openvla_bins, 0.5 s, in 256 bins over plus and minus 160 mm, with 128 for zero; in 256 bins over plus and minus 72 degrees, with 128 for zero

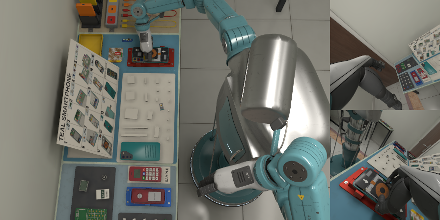R -62 -257 1607, 15 31 94, -4 95 -31, 23, tips 16 22 108, 16 75 110, 6 43 74. L 140 161 798, 4 31 95, 97 -24 4, 96, tips 15 12 123, 21 -106 124, 4 -106 125. Base. Camera 2296, -4 -32 -95

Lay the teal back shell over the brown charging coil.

127 126 123 128 128 128 50 129 130 126 129 124 126 128 128 128 128 128 128 128 128 128 255 128 128 128 128 128 128 128 128 128 128 128 128
